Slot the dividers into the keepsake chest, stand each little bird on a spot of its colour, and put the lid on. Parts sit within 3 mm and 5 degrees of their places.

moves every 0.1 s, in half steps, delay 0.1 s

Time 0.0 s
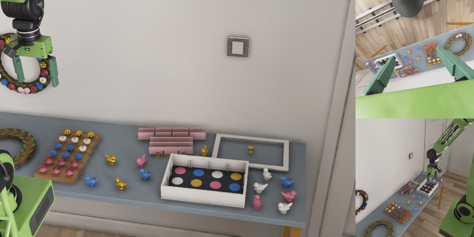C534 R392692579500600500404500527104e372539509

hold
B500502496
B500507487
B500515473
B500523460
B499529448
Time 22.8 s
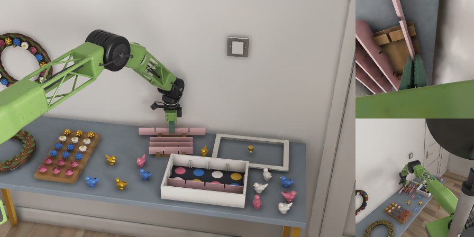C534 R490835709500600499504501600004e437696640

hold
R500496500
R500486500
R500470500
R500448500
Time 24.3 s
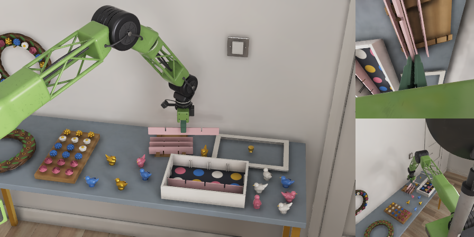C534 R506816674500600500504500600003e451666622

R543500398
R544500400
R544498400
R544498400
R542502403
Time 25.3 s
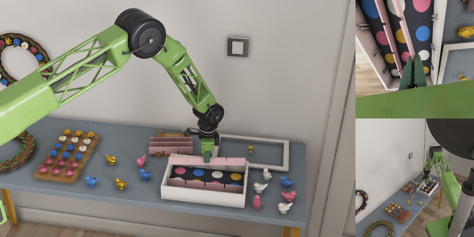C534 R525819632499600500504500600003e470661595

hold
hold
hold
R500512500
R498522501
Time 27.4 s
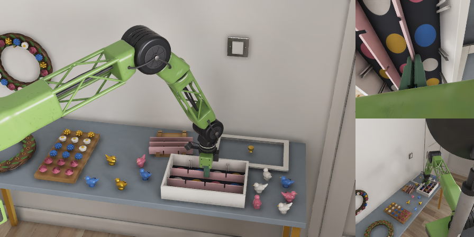C534 R525835632500600500519500598003e473674597

R500502500500500500512
hold
hold
hold
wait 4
R500498500
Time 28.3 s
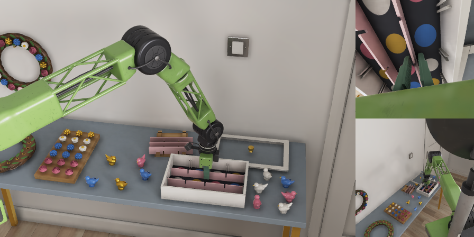C534 R525835632500600500519500598018e473675597

R500486500
R500468500
R500444500
R499428503500500500506
R489436512
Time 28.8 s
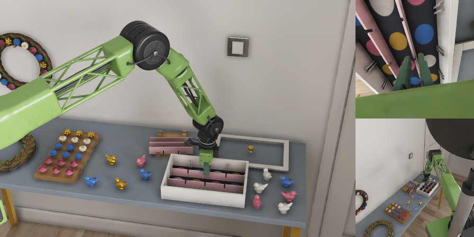C534 R525827632500600500519500598018e471665596

R475458526500498500500
R459480546500494500500
R443492562500492500500
R434500572500492500500
R431502577500492500500
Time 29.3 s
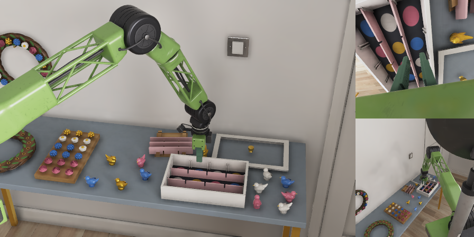C534 R514818643500600500514500599024e462659605

R433500574500494500500
R433498574500494500500
R433500574501492502500
R433500574501492502500
R439500568500492500500
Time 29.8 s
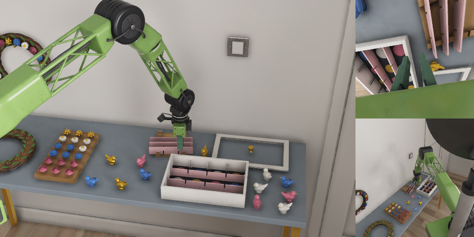C534 R495819663500600500507500600024e449659620

R446500559500494500500
R464508538500496500500
R481512519
R494510506
hold
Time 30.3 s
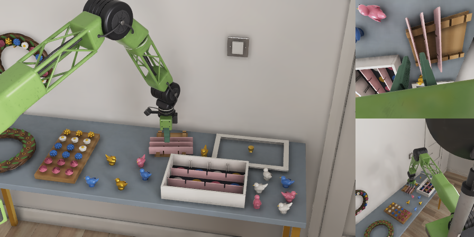C534 R485820674500600500504500600024e443660627

hold
hold
R502510499
R503524501
R504540501
R502550499
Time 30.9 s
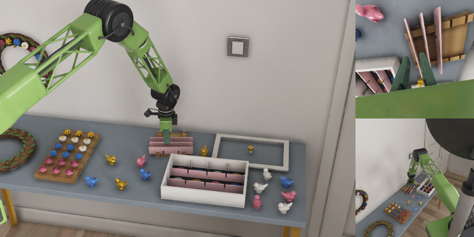C534 R485824674500600500504500600024e444665628

R502550499
R500544500
R500530500
R500518500500498500476
R500510500
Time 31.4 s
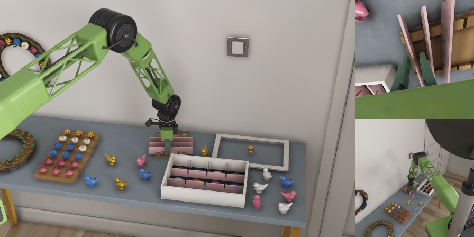C534 R485835674500600500503500600024e445673629

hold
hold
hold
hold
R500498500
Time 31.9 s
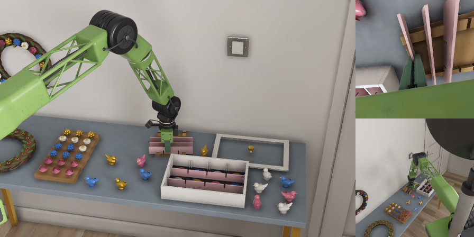C534 R485836674500600500503500600003e445674629

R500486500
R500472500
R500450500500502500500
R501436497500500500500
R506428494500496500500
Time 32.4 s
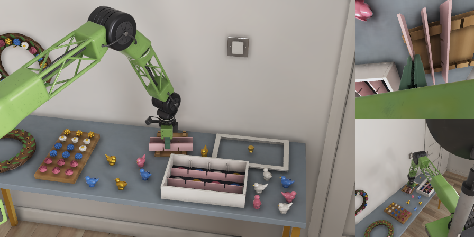C534 R485828674500600500503500600003e444665627

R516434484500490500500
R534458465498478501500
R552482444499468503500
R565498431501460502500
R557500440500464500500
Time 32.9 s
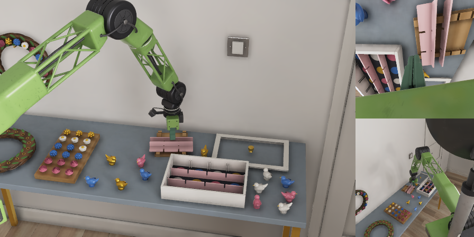C534 R494816665500600500484500599000e450657618

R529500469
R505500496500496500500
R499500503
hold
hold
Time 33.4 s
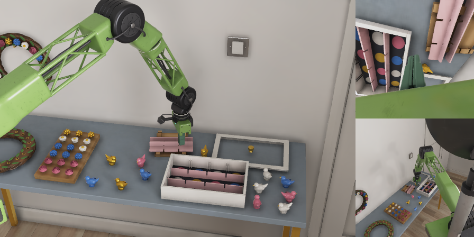C534 R500816659500600500472500596000e453657615

hold
R492500513500506500524
R483504531500512500500
R467508556499520498500
R453508578499528498500
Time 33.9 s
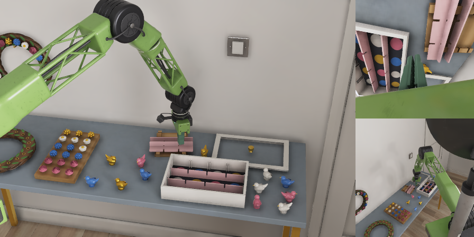C534 R498817664500600500478500598016e450659619

R449508585500532500500
R456510579500530500500
R468514554500520500500
R482514527500510500500
R493510511
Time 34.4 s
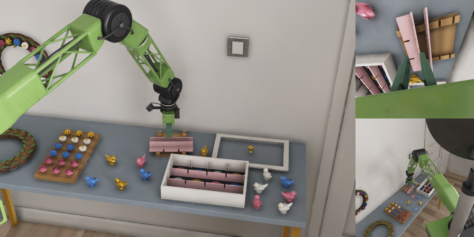C534 R486820682500600499502501600024e441664630

R499502504502502499500
R500500500
hold
hold
hold
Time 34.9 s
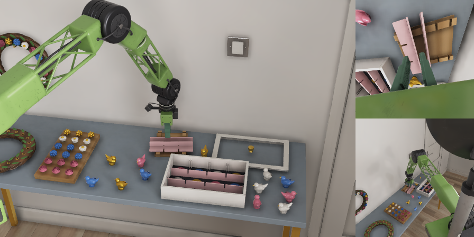C534 R486820683500600500503500600024e441664630

R501516502
R501536502
R501554502
R500558500
R500546500
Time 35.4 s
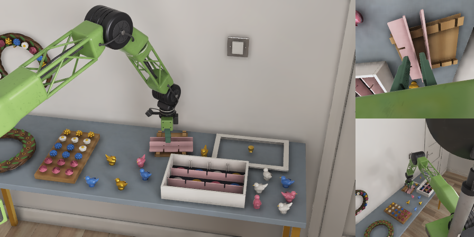C534 R486830683500600500503500600024e442673632

R500530500501500502476
R501512502
R500504500500500500500
hold
hold
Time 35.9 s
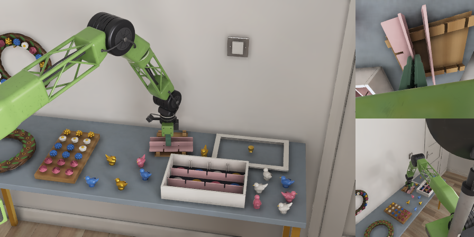C534 R486834683500600500503500600003e443677632

hold
R502498499
R502486499
R500470500
R498448501
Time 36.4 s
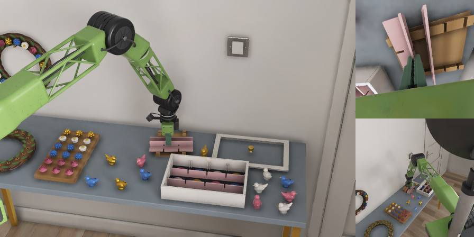C534 R486831683500600500503500600003e442674632

R502432499
R509432488500494500500
R521444474500486500500
R540466450500474500500
R557486432498464501500
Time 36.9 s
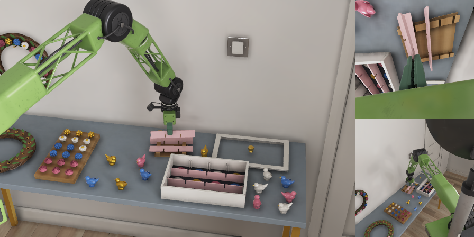C534 R491816678500600500492500600003e444660626

R565500420498460501500
R568502417500458500500
R570500414500456500500
R570500414500456500500
R568500415500456500500
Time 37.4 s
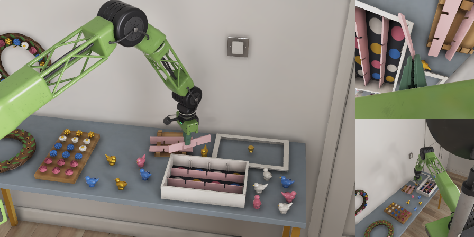C534 R509816655500600500454500589003e458660611

R568498415500456500500
R568498415500456500500
R568502415500456500500
R570500414499456498500
R568500417499456498500
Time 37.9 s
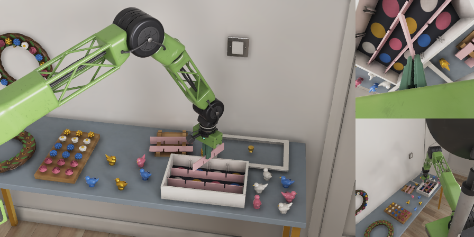C534 R530816630500600500419500559003e471660594

R562500423500460500500
R554504435500466500500
R535512456499476498500
R518518479497488499500
R504514494498496501500
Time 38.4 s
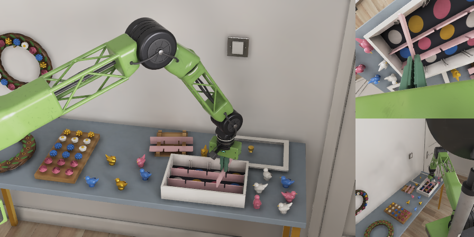C534 R541818618500600500408500539003e478664584

hold
hold
hold
R500512500
R500520500502498499500
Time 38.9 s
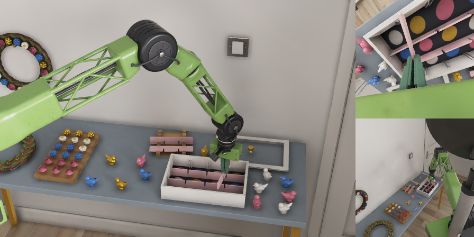C534 R541820618500600500408500539003e479665584

R502518499502490499500
R502510499500484500500
R502506499500482500500
R502506499500480500500
R502506499500482500500
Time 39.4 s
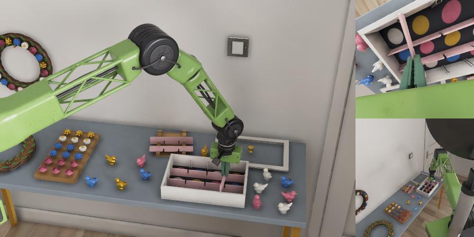C534 R541823618500600500403500526003e479668584

R502508499500484500500
R502514499
R502518499
R500522500
R500526500
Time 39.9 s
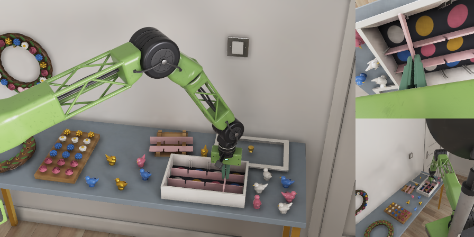C534 R541827618500600500402500519003e480671584

R500528500
R500528500
R500524500
R500520500
R500512500
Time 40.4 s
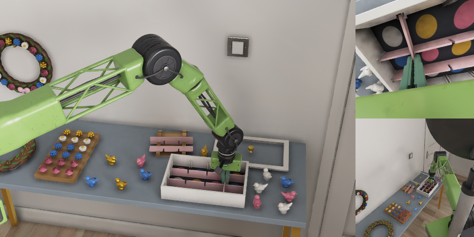C534 R541833618500600500402500519003e481677585

hold
hold
R500502500502500499512
hold
hold
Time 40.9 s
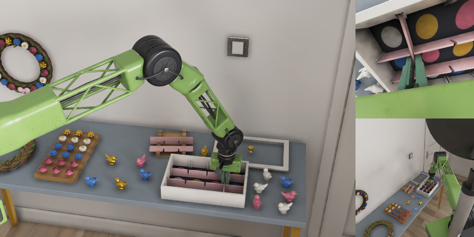C534 R541834618500600500402500519018e481677585

hold
R500490500
R500474500
R498452501
R499430503
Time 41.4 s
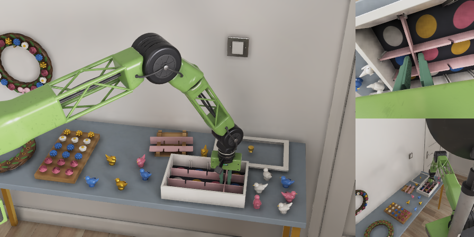C534 R541829618500600500402500519018e481673584

R490432514500508500506
R474456535500520500500
R457484559498530501500
R445496579498540501500
R439498587500548500500
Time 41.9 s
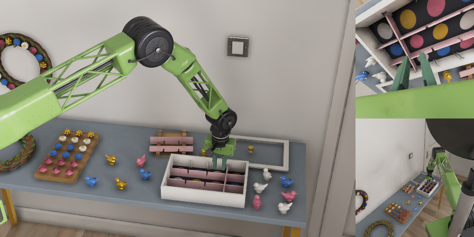C534 R533819629500600500408500539024e473663592

R436500590500550500500
R436500590500548500500
R434500591501548502500
R434500591501548502500
R436500590500550500500
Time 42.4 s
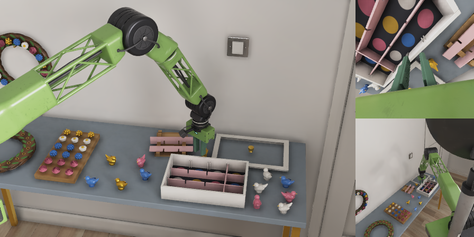C534 R515818653500600500435500576024e461663609

R436500590500550500500
R436500590502548499500
R436500590502548499500
R434500591500550500500
R437500586500548500500
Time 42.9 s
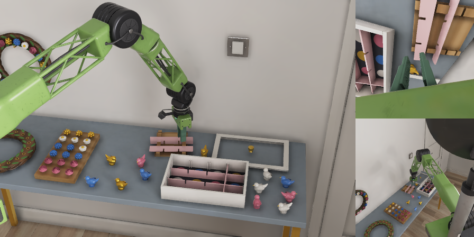C534 R495818680500600500481500598024e447665625

R443500579500542500500
R455504560500532500500
R473512539500520500500
R489514517501510502500
hold
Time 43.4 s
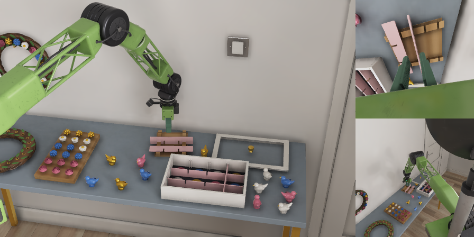C534 R486820691500600499503501600024e439669633

R500498500502500499500
R500498500
hold
R501506502
R499516503
